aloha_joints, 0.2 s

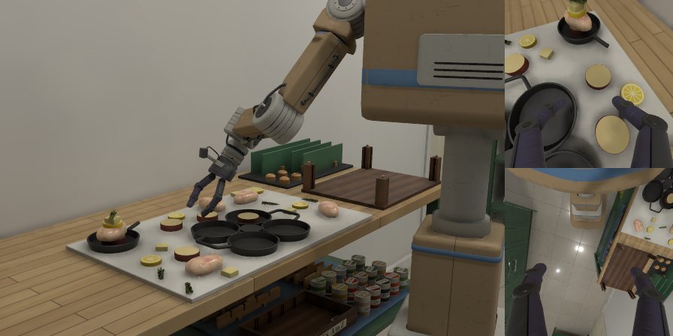R joints 158 -16 -116 78 -47 73 108, 283 30 536, 0 0 -100, 0 100 0, 126, tips 0 -74 146, 0 74 147. L joints -34 19 51 92 -37 -91 -132, -54 651 65, -52 36 -78, 58 82 -1, 71, tips 0 44 146, 0 -44 147. Torso joints 704. Base. Camera -1359 -126 544, 88 42 -24, 43 -90 0
[-0.602, 0.339, 0.882, 1.614, -0.652, -1.586, -2.300, 0.57, 0.000, 0.044, 0.146, 0.000, -0.044, 0.147, 2.763, -0.278, -2.029, 1.369, -0.822, 1.266, 1.891, 1.00, 0.000, -0.074, 0.146, 0.000, 0.074, 0.147, 0.704, 0.000, 0.000, 0.000]

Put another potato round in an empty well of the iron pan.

[-0.610, 0.443, 0.911, 1.398, -0.620, -1.456, -2.306, 0.57, 0.000, 0.045, 0.146, 0.000, -0.045, 0.147, 2.763, -0.276, -2.029, 1.370, -0.822, 1.266, 1.891, 1.00, 0.000, -0.074, 0.146, 0.000, 0.074, 0.147, 0.704, 0.000, 0.000, 0.000]
